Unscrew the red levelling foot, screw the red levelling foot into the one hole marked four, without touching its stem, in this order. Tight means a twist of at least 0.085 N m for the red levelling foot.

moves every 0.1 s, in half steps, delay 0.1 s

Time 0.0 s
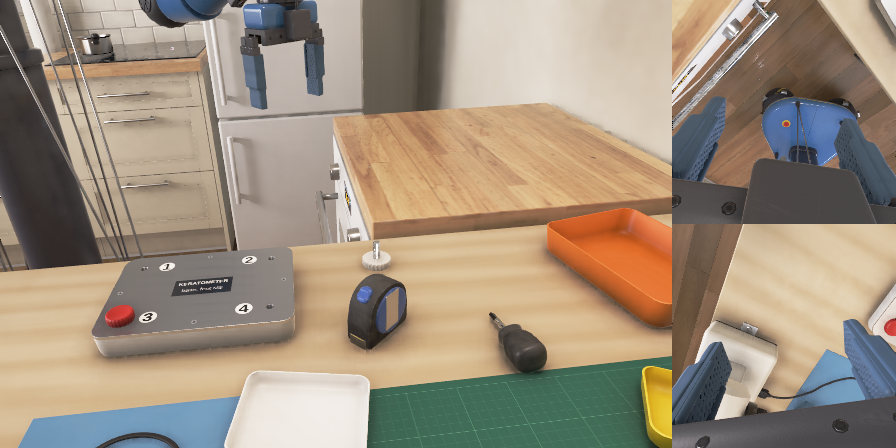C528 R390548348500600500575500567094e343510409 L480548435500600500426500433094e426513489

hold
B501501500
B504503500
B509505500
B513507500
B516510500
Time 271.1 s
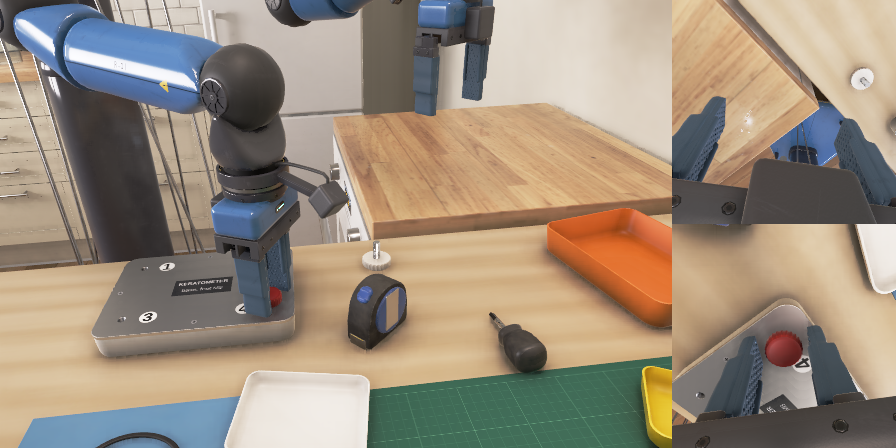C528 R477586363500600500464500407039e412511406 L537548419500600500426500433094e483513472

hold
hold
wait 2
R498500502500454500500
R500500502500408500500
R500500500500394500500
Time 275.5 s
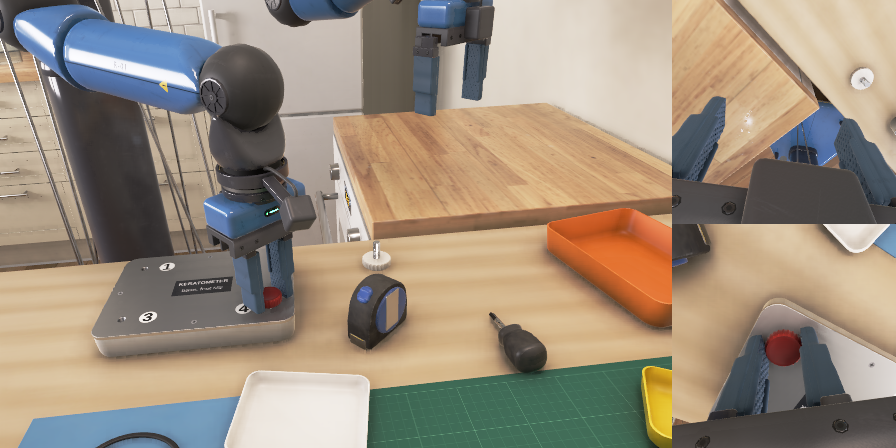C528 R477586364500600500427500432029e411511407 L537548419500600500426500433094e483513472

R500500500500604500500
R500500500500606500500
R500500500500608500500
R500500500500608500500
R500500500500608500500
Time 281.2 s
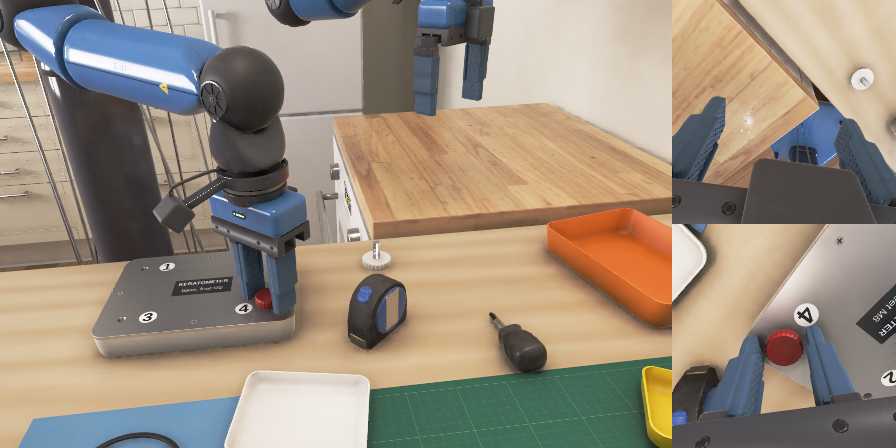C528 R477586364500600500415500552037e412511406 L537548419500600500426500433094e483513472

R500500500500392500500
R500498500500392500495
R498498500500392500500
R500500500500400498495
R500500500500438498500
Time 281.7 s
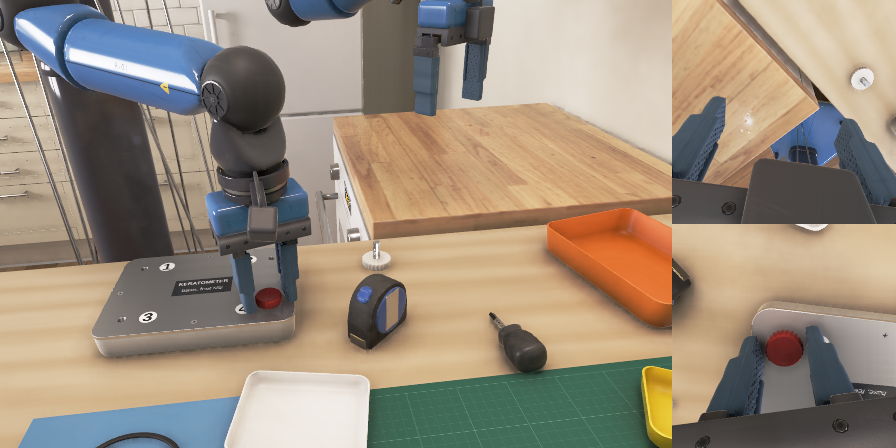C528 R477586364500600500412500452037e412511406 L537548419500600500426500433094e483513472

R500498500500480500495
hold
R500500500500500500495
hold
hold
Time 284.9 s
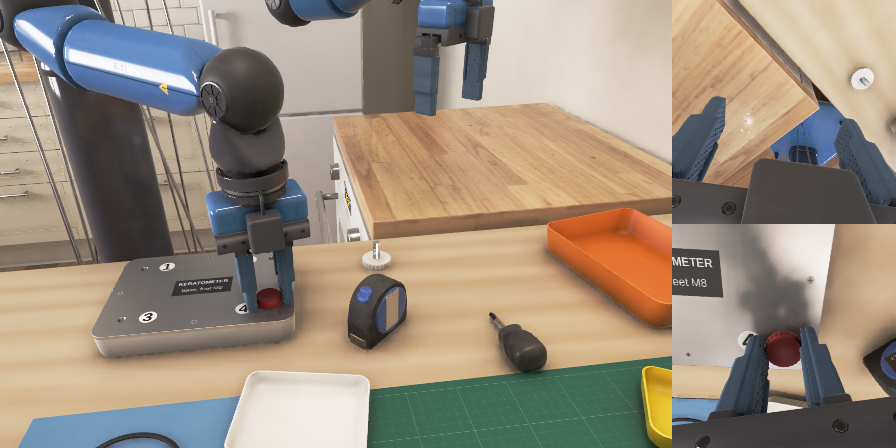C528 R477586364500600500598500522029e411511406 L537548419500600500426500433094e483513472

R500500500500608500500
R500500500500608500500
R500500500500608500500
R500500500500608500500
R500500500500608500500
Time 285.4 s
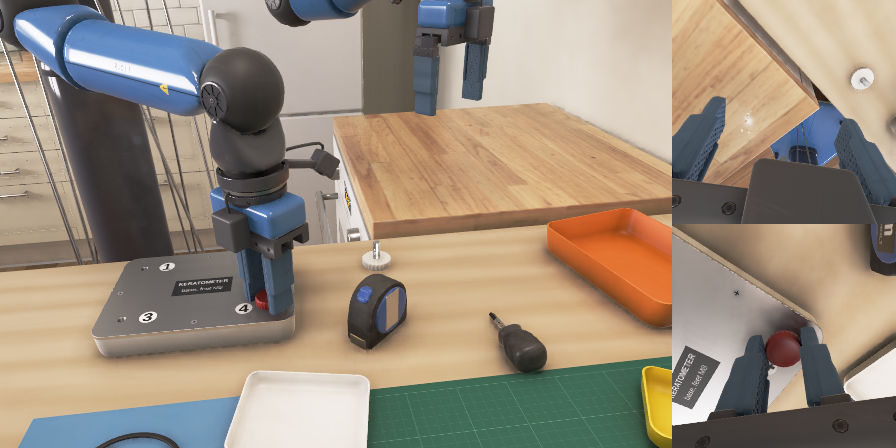C528 R477586364500600500568500427029e412511406 L537548419500600500426500433094e483513472

R500500500500608500500
R500500500500608500500
R500500500500600500510
R498500500500562500508
hold
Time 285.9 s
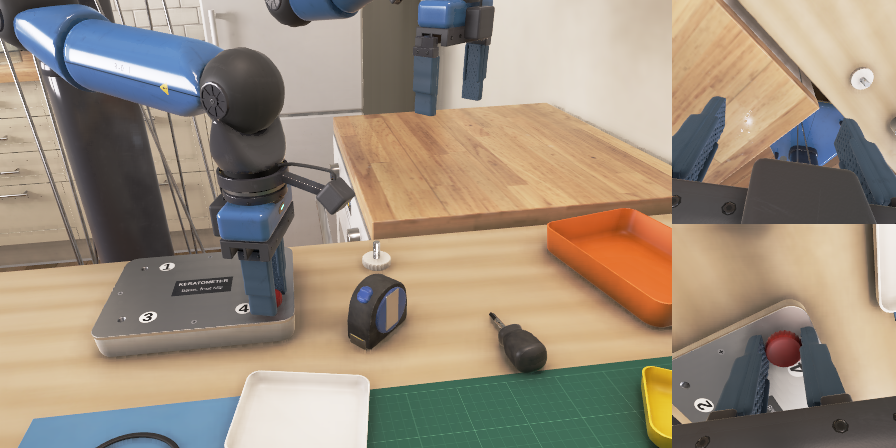C528 R477586364500600500473500404029e412511406 L537548419500600500426500433094e483513472

hold
hold
hold
hold
hold
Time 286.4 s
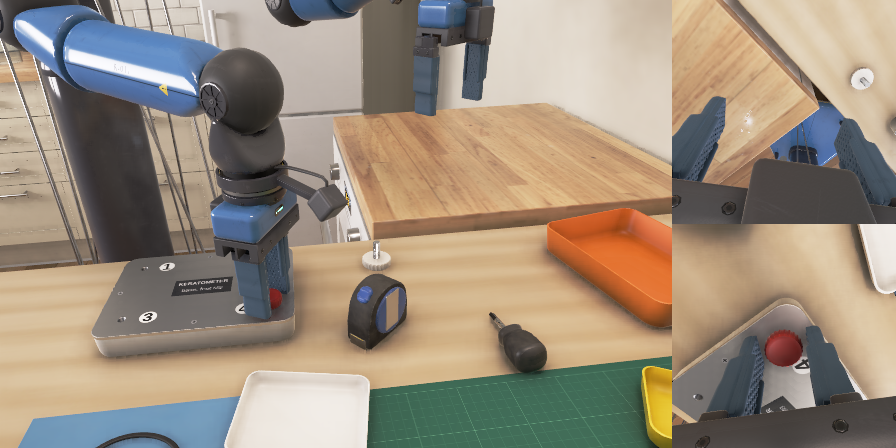C528 R477587364500600500465500406037e411511406 L537548419500600500426500433094e483513472

R500500500500454500500
R500500500500408500500
R500498500500394500500
R500498502500392500500
R500500502500392500500
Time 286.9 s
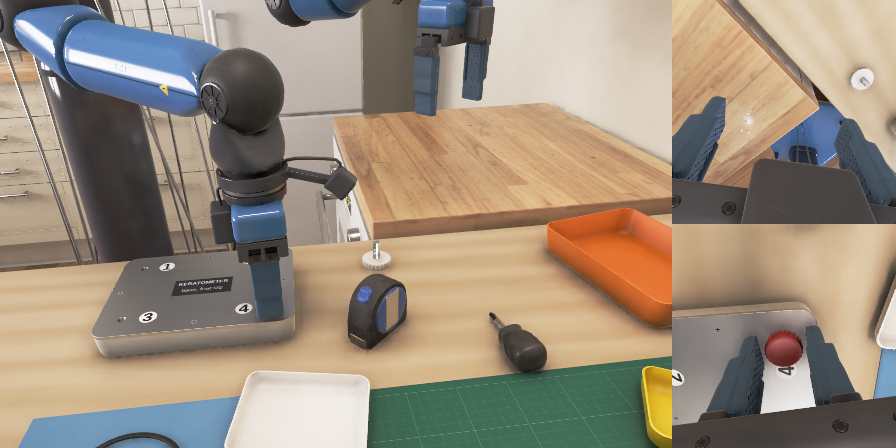C528 R477586364500600500529500404037e412511406 L537548419500600500426500433094e483513472

R500500500500392500500
R500498500500392500500
R500498500500392500500
R500500500500392500500
R500500500500392500500
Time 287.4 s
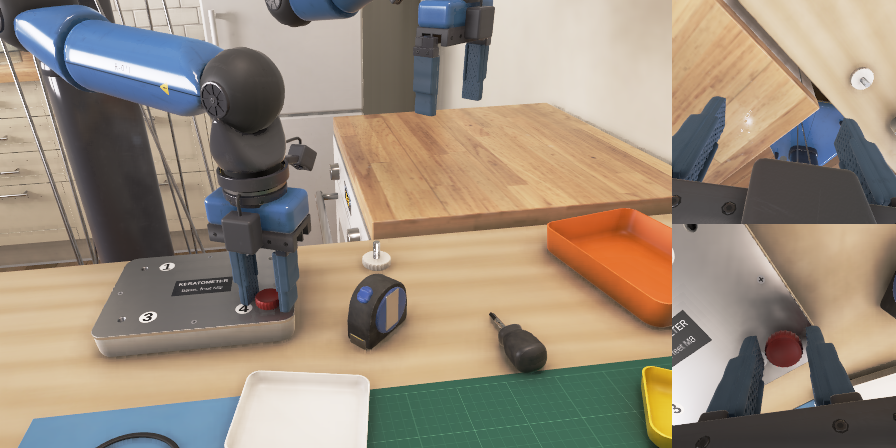C528 R477586364500600500598500478037e412511407 L537548419500600500426500433094e483513472

R498500500500392500500
R498500500500394500500
R500498500500394500500
R500498500500392500500
R500500500500392500500
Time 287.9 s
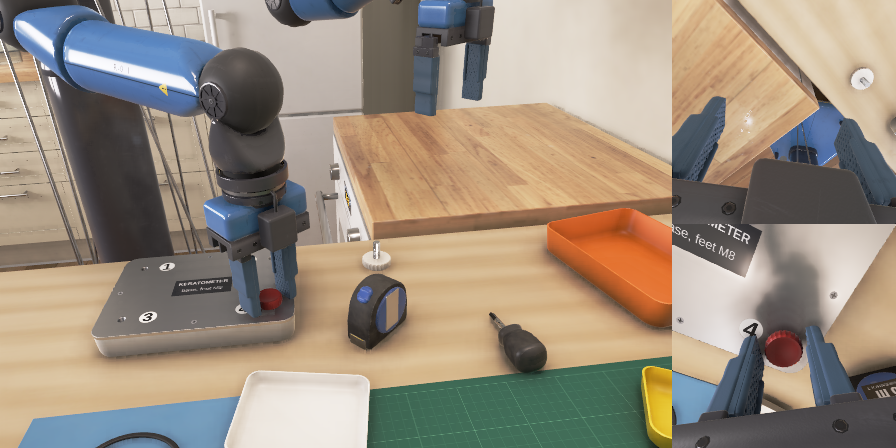C528 R477586364500600500568500573037e411511407 L537548419500600500426500433094e483513472

R500500500500392500500
R500498500500392500500
R498500500500392500500
R500500500500392500500
R500500500498392500500
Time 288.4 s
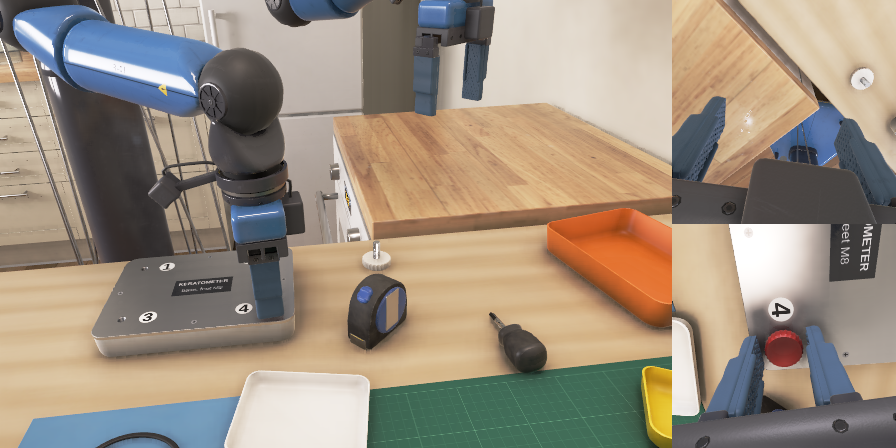C528 R477587364500600501471499596037e411511406 L537548419500600500426500433094e483513472

R500498500498392500500
R498498502500392500500
R500498502500394500500
R500500500500394500500
R500500500500392500500
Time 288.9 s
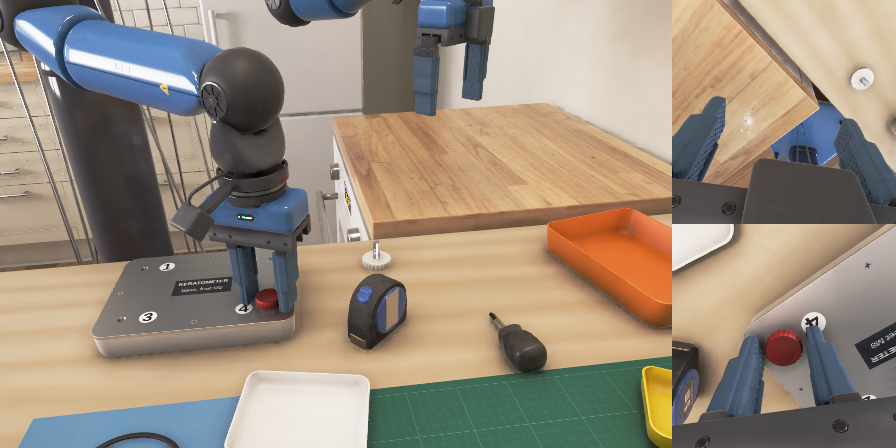C528 R477586364500600500403500523037e411511406 L537548419500600500426500433094e483513472

R500500500500392500495
R500500500500392500500
R500498500500400500495
R498498500500438500495
R498500500500478500500
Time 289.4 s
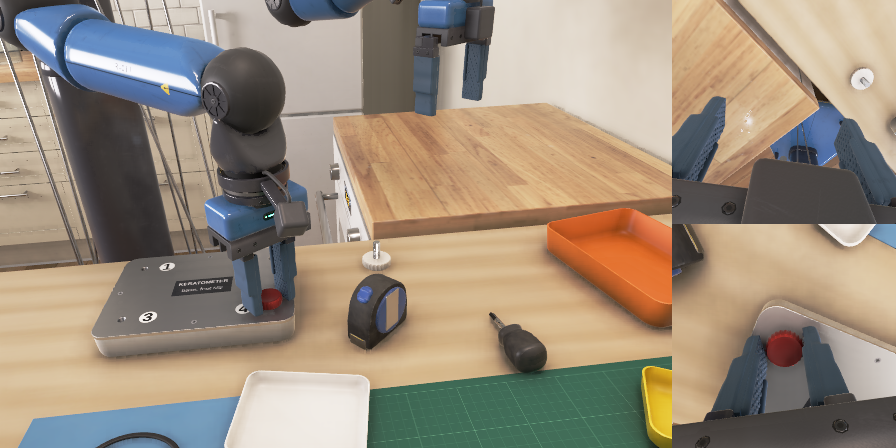C528 R477586364500600500426500433029e412511406 L537548419500600500426500433094e483513472

R500500500500496500495
hold
R500500500500502500495
hold
R500500500500500500504
hold
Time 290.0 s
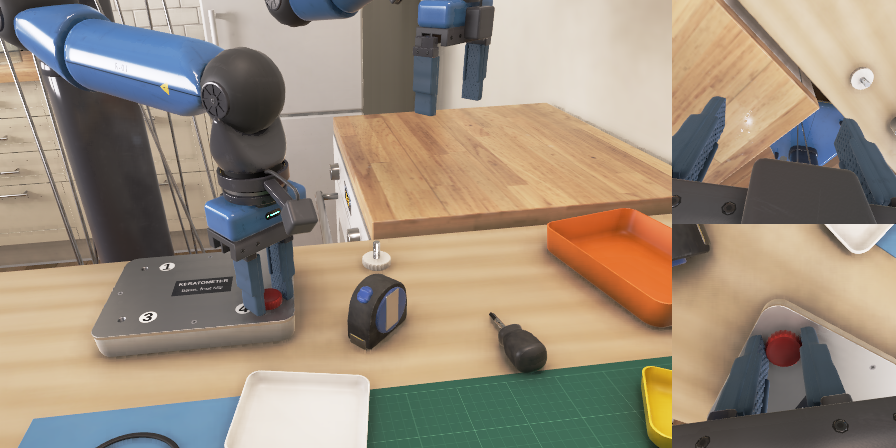C528 R477586364500600500429500430029e412511406 L537548419500600500426500433094e483513472

hold
R500500500500546500500
R500500500500594500500
R500500500500608500500
R500500500500608500500
R500500500500608500500
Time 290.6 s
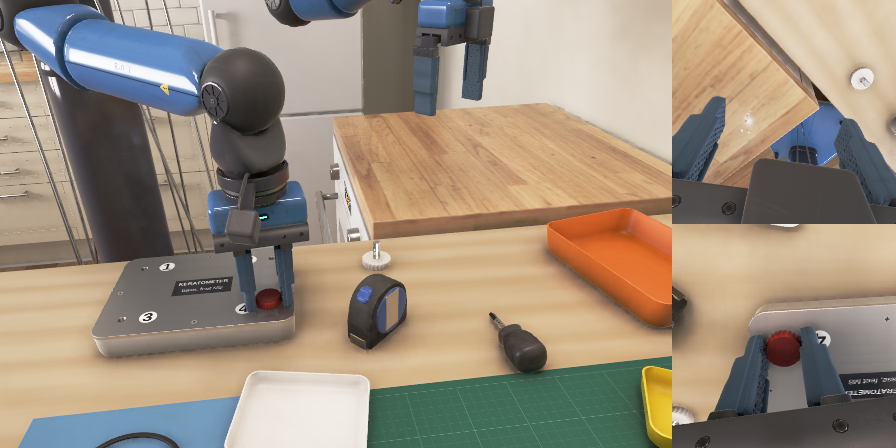C528 R477586364500600500401500489029e412511406 L537548419500600500426500433094e483513472

R500500500500608500500
R500500500500606500500
R500500500500606500500
R500500500500608500500
R500500500500608500500
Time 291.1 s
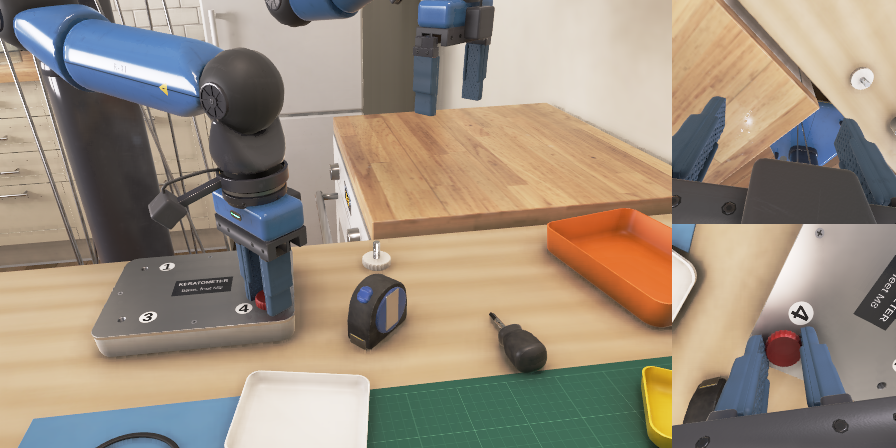C528 R477586364500600500440500580029e412511406 L537548419500600500426500433094e483513472

R500500500500608500500
R500500500500608500500
R500500500500608500500
R500500500500608500500
R500500500500608500500
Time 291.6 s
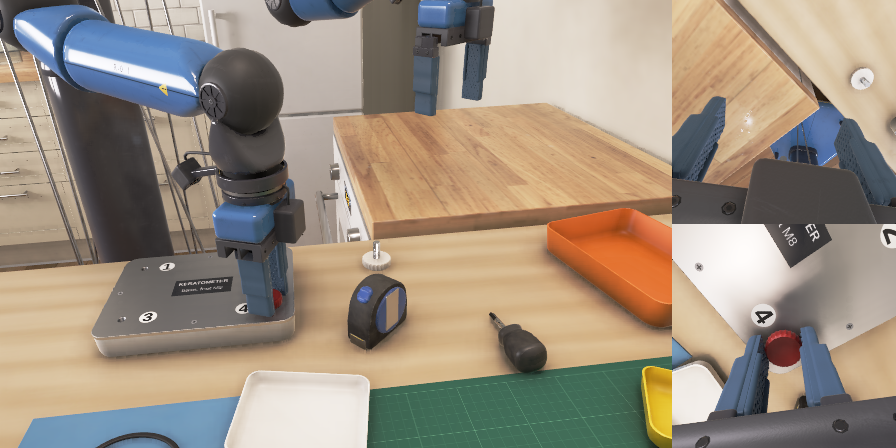C528 R477587364500600500540500592029e411511406 L537548419500600500426500433094e483513472

R500500500500608500500
R500500500500608500500
R500500500500608500500
R500500500500608500500
R500500500500606500500
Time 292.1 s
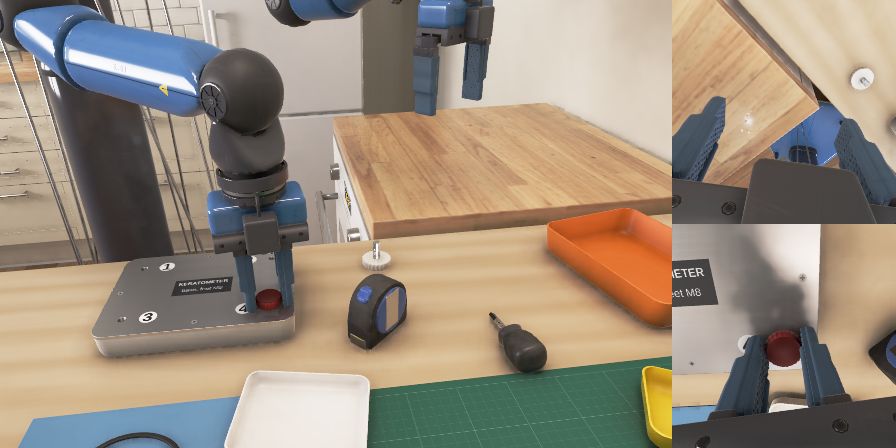C528 R477587364500600500599500511029e411511406 L537548419500600500426500433094e483513472

R500500500500608500500
R500500500500608500500
R500500500500608500500
R500500500500608500500
R500500500500608500500
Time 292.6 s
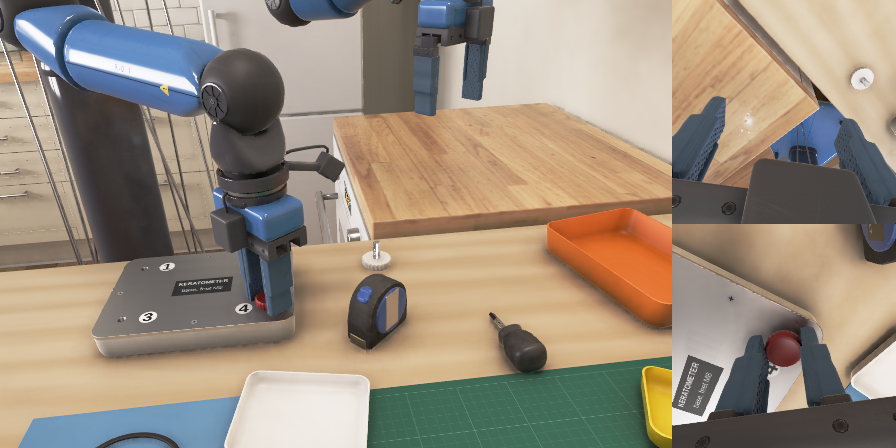C528 R477587364500600500560500420029e412511406 L537548419500600500426500433094e483513472

R500500500500608500500
R500500500500608500500
R500500500500600500510
R500500500500562500508
hold
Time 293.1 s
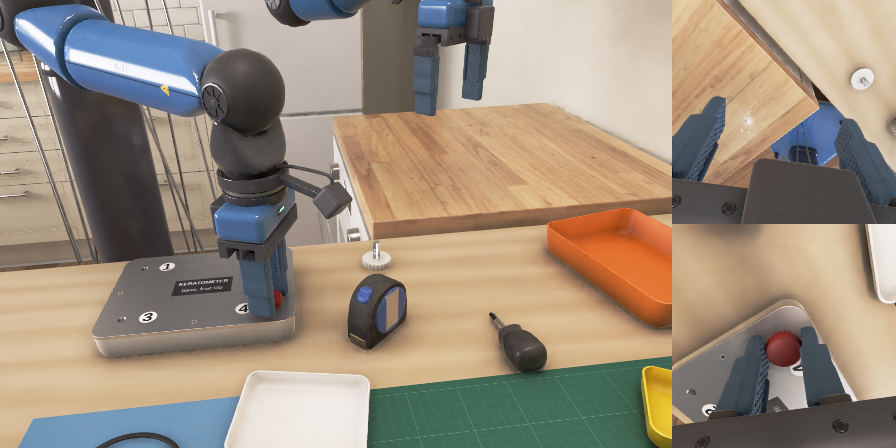C528 R477587364500600500468500405029e412511406 L537548419500600500426500433094e483513472

hold
hold
hold
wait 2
R498500500500454500500
R498500500500408500500
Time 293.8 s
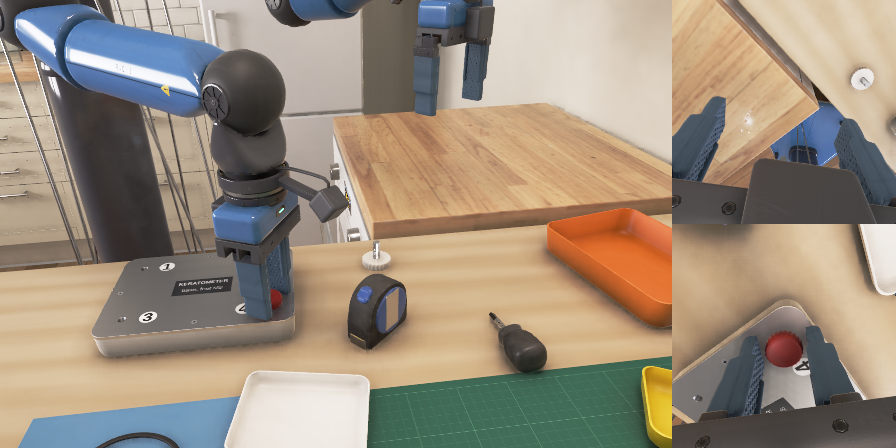C528 R477587364500600500465500406037e412511406 L537548419500600500426500433094e483513472

R500500500500394500500
R500500502500392500500
R500498502500392500500
R500498500500392500500
R500500500500392500500
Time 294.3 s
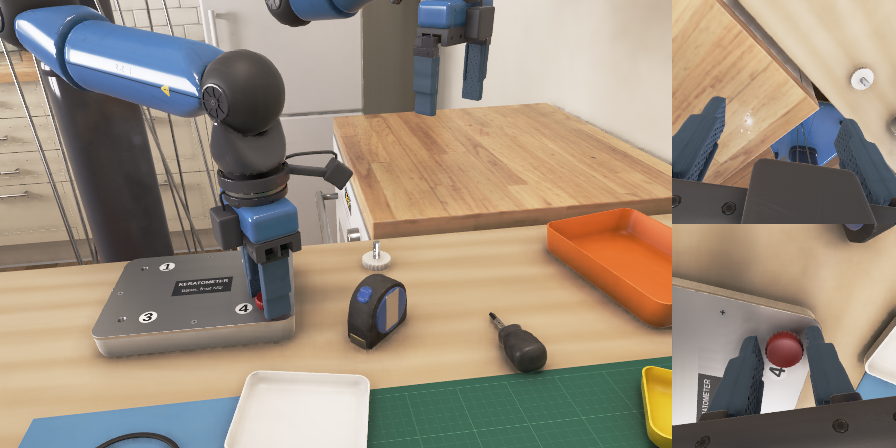C528 R477587364500600500558500418037e412511406 L537548419500600500426500433094e483513472

R498500500500392500500
R498500500500392500500
R500500500500392500500
R500500500500392502500
R500498500500392502500
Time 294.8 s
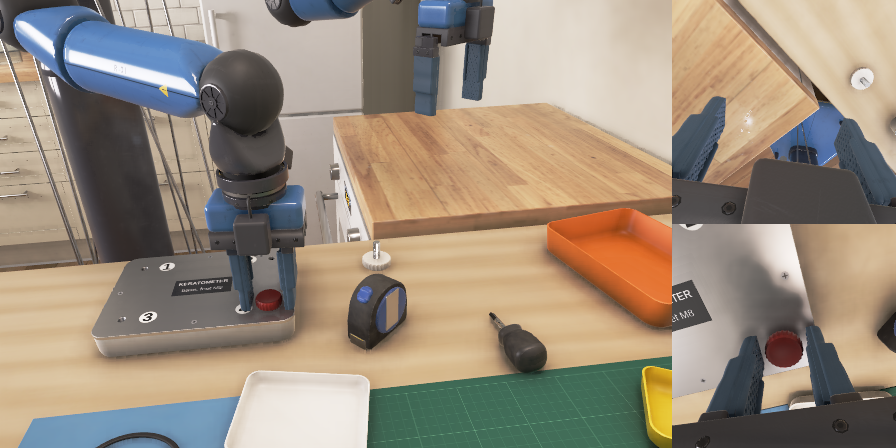C528 R477587364500600500600500509037e411511407 L537548419500600500426500433094e483513472

R500498500500394500500
R500500500500394500500
R498500500500392500500
R500498500500392500500
R500500500500392500500
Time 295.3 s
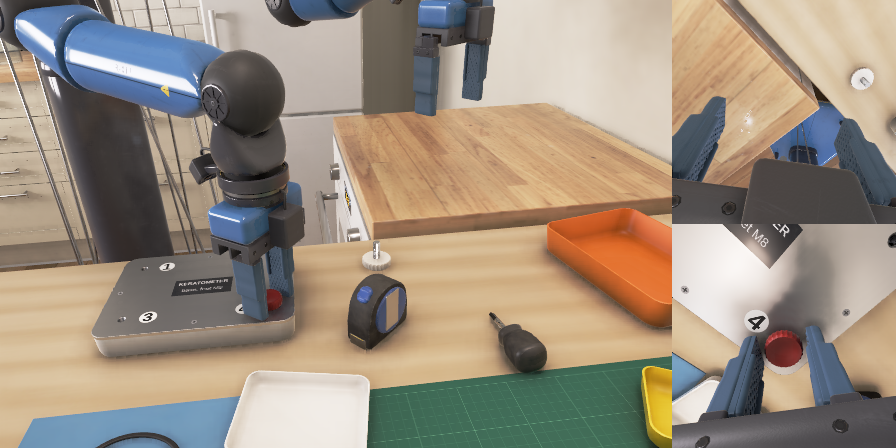C528 R477587364500600500543500591037e412511406 L537548419500600500426500433094e483513472

R500500502500392500500
R498498500500392500500
R498498500500392500500
R500500500500392500500
R500500500500392500500
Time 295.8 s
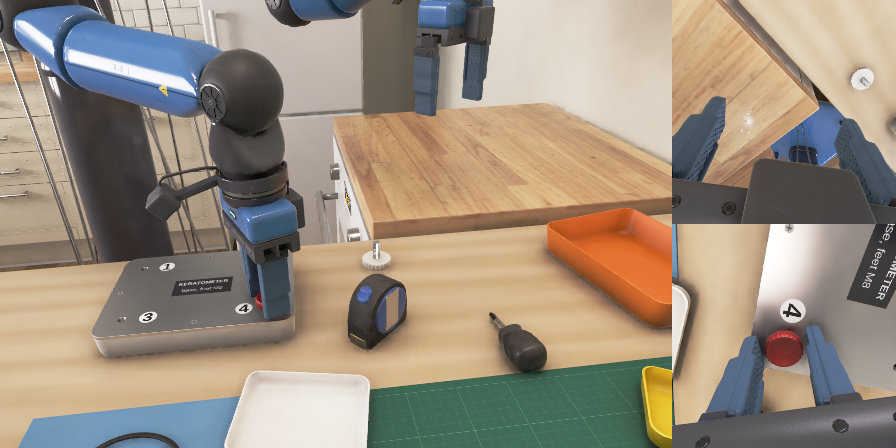C528 R477587364500600500443500582037e411511406 L537548419500600500426500433094e483513472

R500500500500392500500
R500500500500392500500
R500498500500392500500
R500498500500392500495
R500498500500392498500
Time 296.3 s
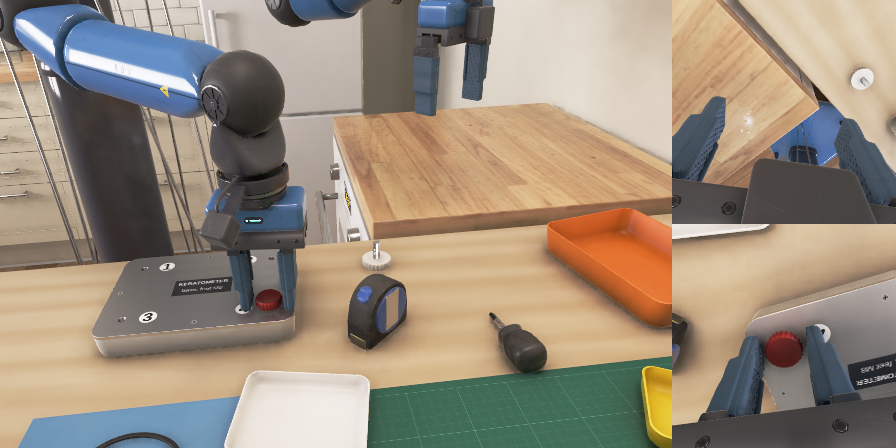C528 R477587364500600501400500491037e412511406 L537548419500600500426500433094e483513472

R500500502500400498495
R498500500500440500500
R498500500500480500500
R500500500500498500495
hold
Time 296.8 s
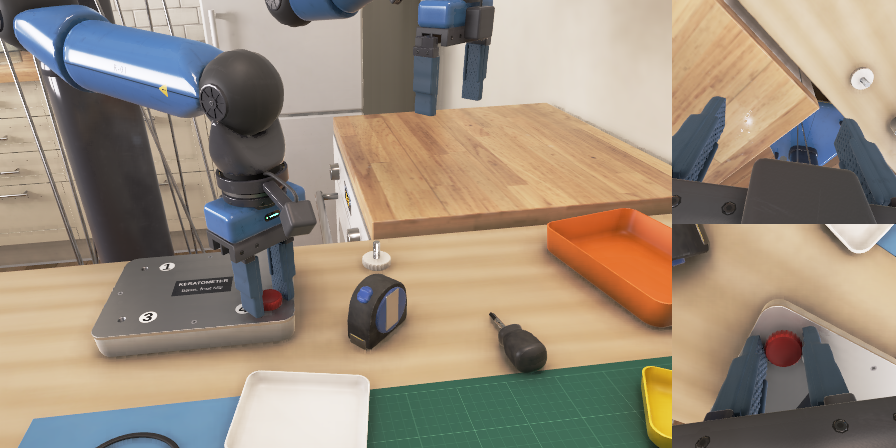C528 R477587364500600500429500430032e411511406 L537548419500600500426500433094e483513472

R500500500500500500495
hold
R500500500500500500495
hold
R500500500500500500504
R500500500500508500500
R500500500500546500500
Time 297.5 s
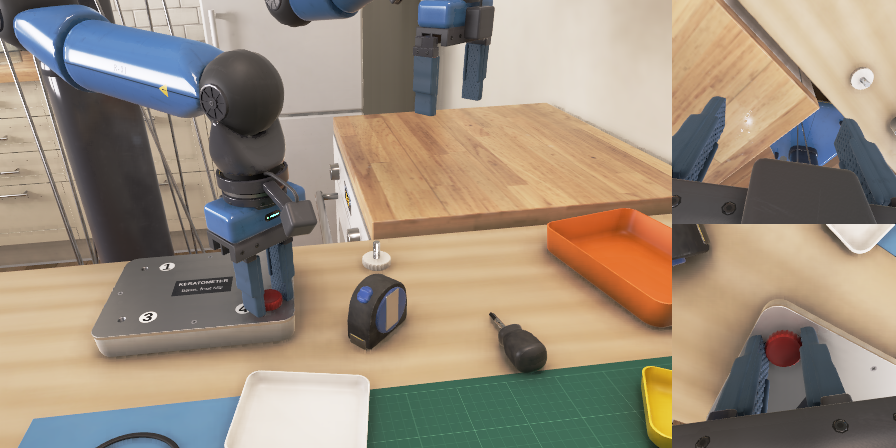C528 R477587364500600500429500430029e412511406 L537548419500600500426500433094e483513472

R500500500500588500500
R500500500500604500500
R500500500500608500500
R500500500500608500500
R500500500500608500500
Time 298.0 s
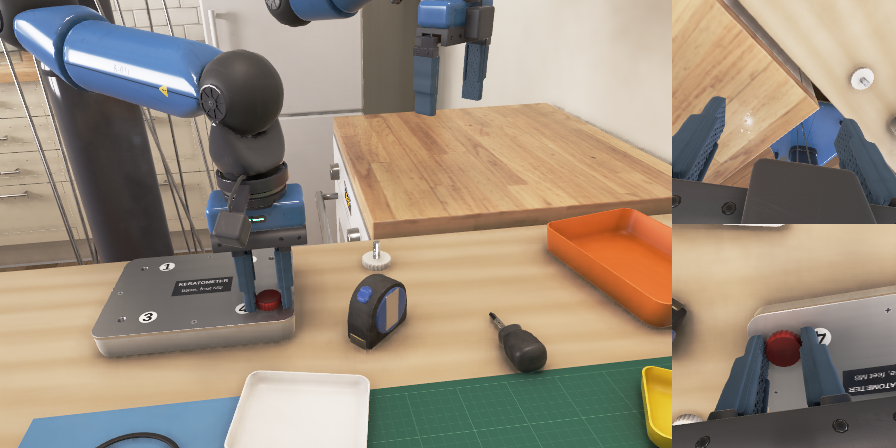C528 R477587364500600500400500499029e411511406 L537548419500600500426500433094e483513472

R500500500500608500500
R500500500500608500500
R500500500500608500500
R500500500500608500500
R500500500500608500500
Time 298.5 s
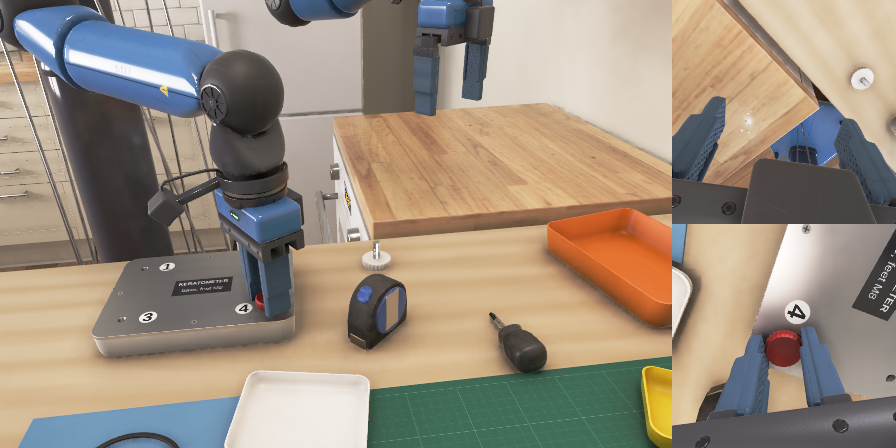C528 R477587364500600500450500586029e412511406 L537548419500600500426500433094e483513472

R500500500500608500500
R500500500500608500500
R500500500500608500500
R500500500500608500500
R500500500500608500500
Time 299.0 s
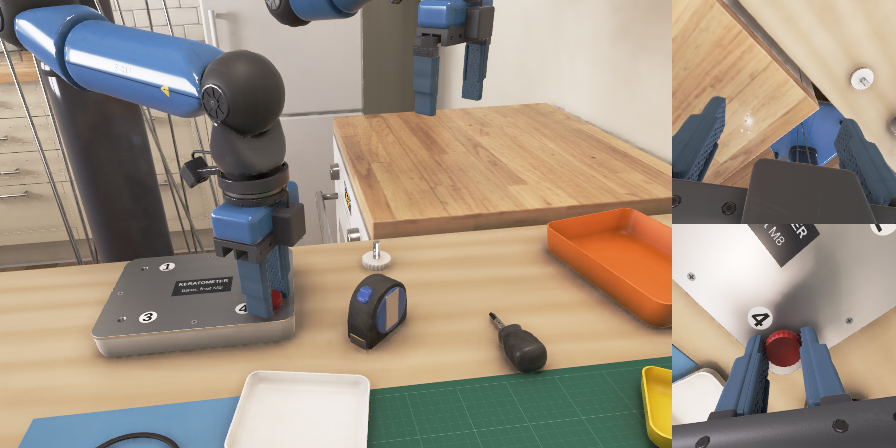C528 R477587364500600500549500587029e412511406 L537548419500600500426500433094e483513472

R500500500500608500500
R500500500500608500500
R500500500500608500500
R500500500500608500500
R500500502500606500500
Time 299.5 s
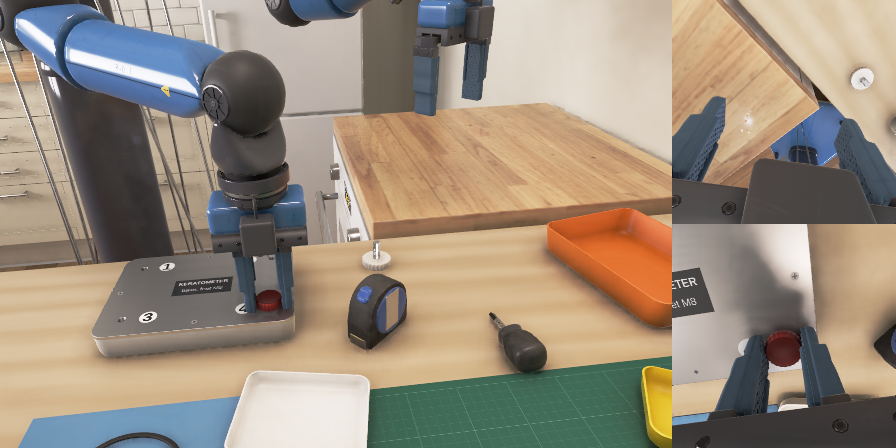C528 R477587364500600500600500501029e412511406 L537548419500600500426500433094e483513472

R500500502500606500500
R500500500500608500500
R500500500500608500500
R500500500500608500500
R500500500500608500500
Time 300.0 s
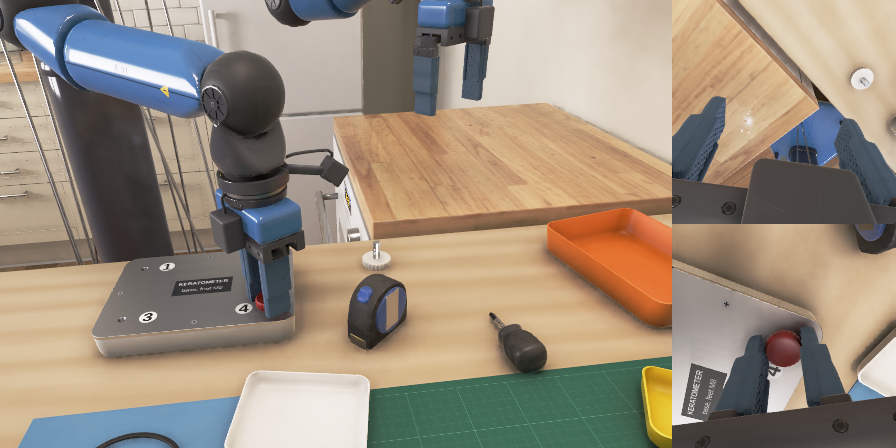C528 R477587364500600500551500414029e412511406 L537548419500600500426500433094e483513472

R500500500500608500500
R500500500500600500510
R500500500500562500508
R500500500500522500500
hold
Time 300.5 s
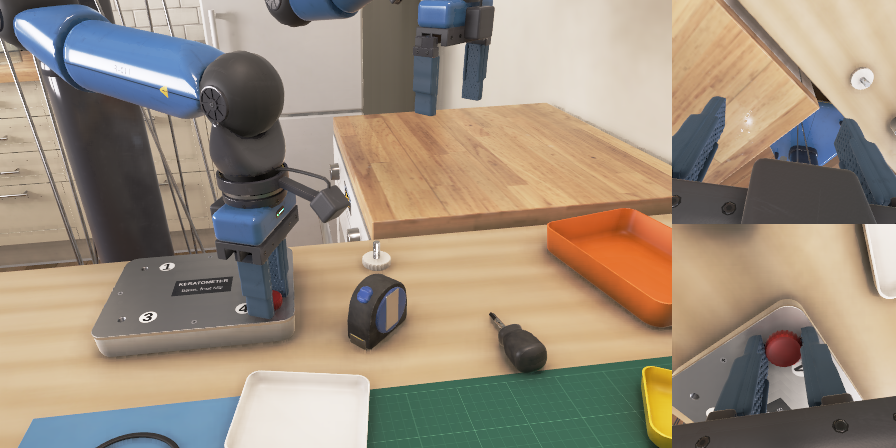C528 R477587364500600501466500406037e412511406 L537548419500600500426500433094e483513472

hold
hold
hold
hold
R500500502500454500500
R500500502500406500500
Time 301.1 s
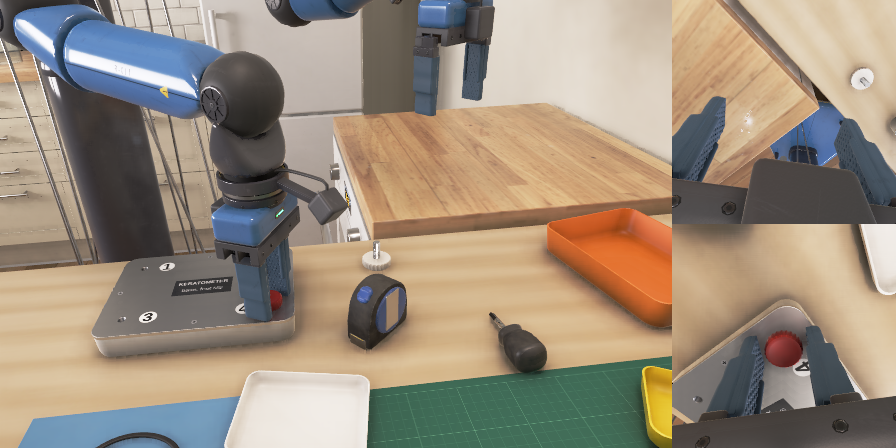C528 R477587364500600501469501405037e412511406 L537548419500600500426500433094e483513472

R500498500500392500500
R500498500500392500500
R500498500500392500500
R500500500500392500500
R500500500500394498500
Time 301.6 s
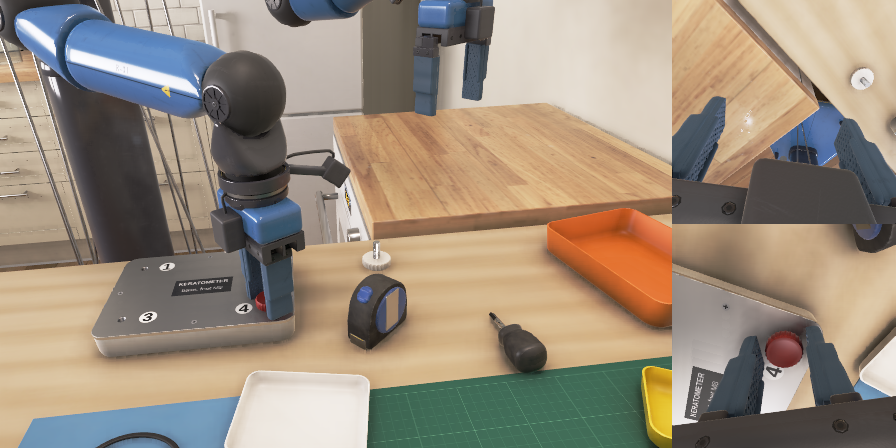C528 R477587364500600500566500425037e412511406 L537548419500600500426500433094e483513472

R498498500500394500500
R498498500500392500500
R500500500500392500500
R500500500500392500500
R500500500500392500500
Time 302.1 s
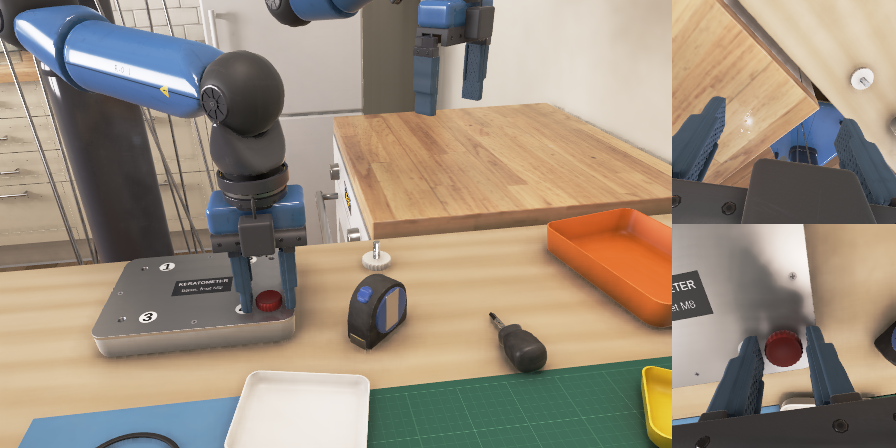C528 R477587364500600500598500519037e412511406 L537548419500600500426500433094e483513472

R498500500500392500500
R498498500500392500500
R500498500500392500500
R500500500500392500500
R500500500500392500500
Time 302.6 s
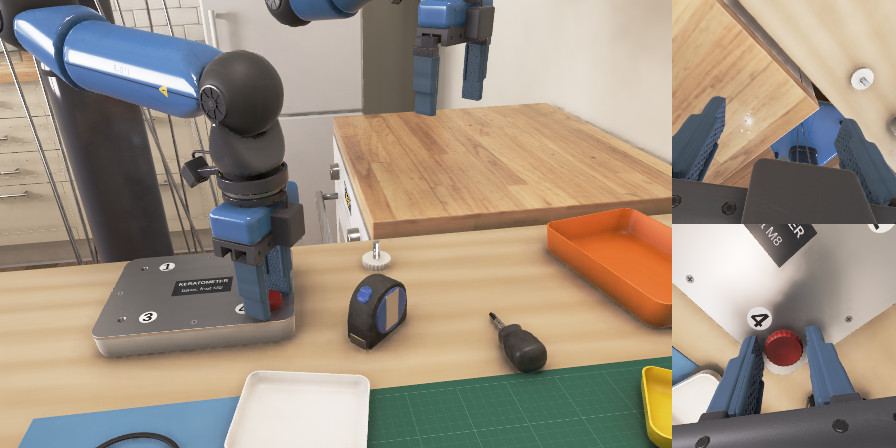C528 R477587364500600500532500595037e411511406 L537548419500600500426500433094e483513472

R500498500500392500500
R500498500500392500500
R500498500498394500500
R498500502498392500500
R498500502500392500500
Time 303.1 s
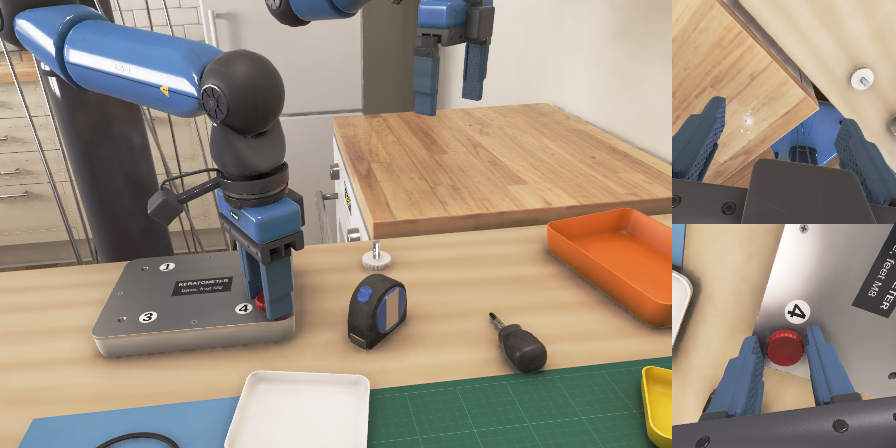C528 R477587363500600500435500576037e412511406 L537548419500600500426500433094e483513472

R500500500500392500500
R500498500500392500500
R500498500500394500500
R500500500500394500495
R500500500500392500500
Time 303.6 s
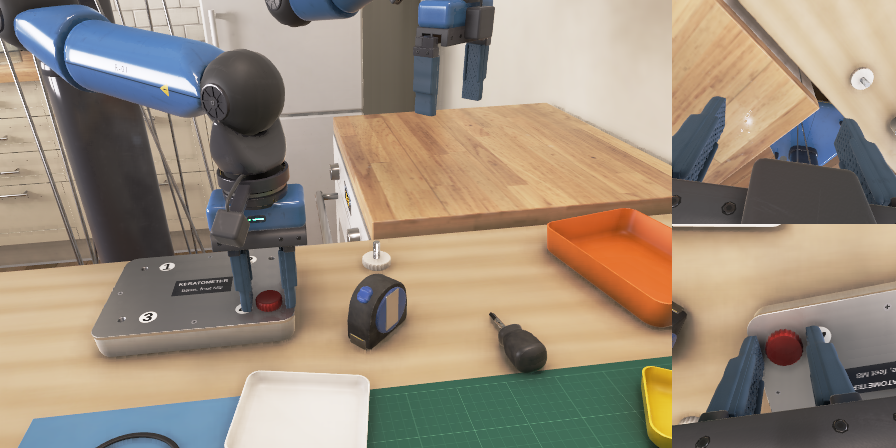C528 R477587364500600500402500482037e412511406 L537548419500600500426500433094e483513472

R500498500500398500495
R500498500500438500500
R500500500500480500495
hold
R500500500500502500495
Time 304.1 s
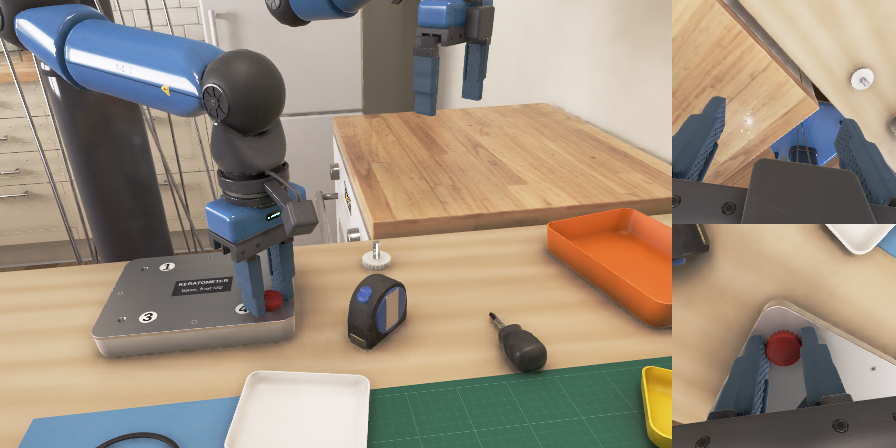C528 R477587364500600500429500430029e412511406 L537548419500600500426500433094e483513472

hold
R500500500500500500495
hold
R500500500500500500504
hold
R500500500500508500500
R500500500500546500500
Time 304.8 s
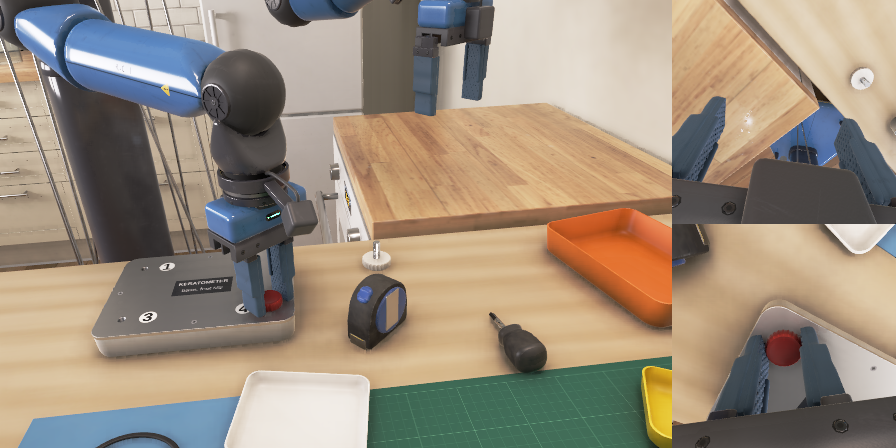C528 R477587364500600500428500431029e412511406 L537548419500600500426500433094e483513472

R500500500500588500500
R500500502500604500500
R500500502500606500500
R500500502500608500500
R500500500500608500500
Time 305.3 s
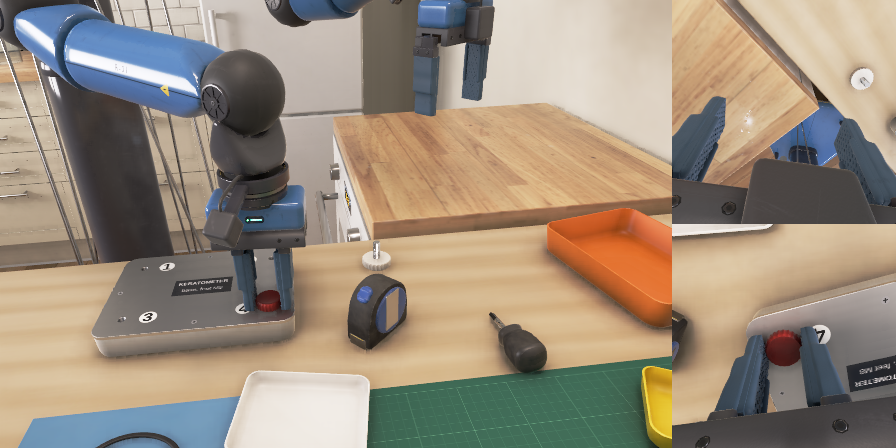C528 R477587364500600500400500510029e412511406 L537548418500600500426500433094e483513472

R500500500500608500500
R500500500500608500500
R500500500500608500500
R500500502500608500500
R500500502500608500500
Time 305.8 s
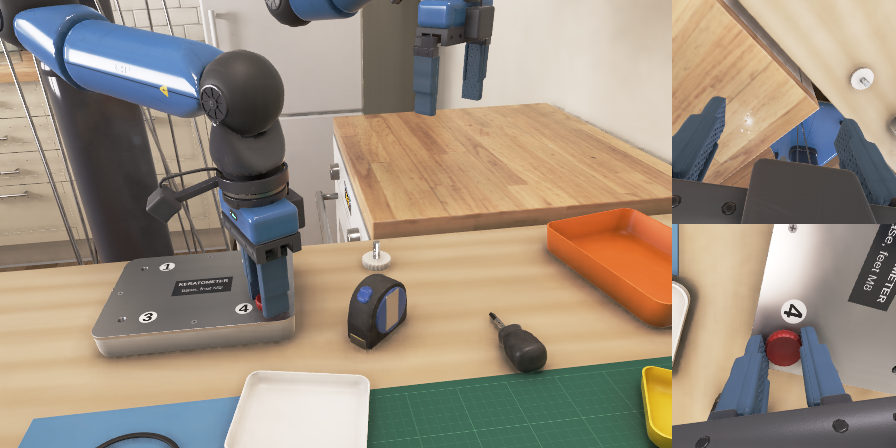C528 R477587364500600500459500591029e412511406 L537548419500600500426500433094e483513472

R500500500500608500500
R500500500500608500500
R500500500500608500500
R500500500500608500500
R500500500500608500500
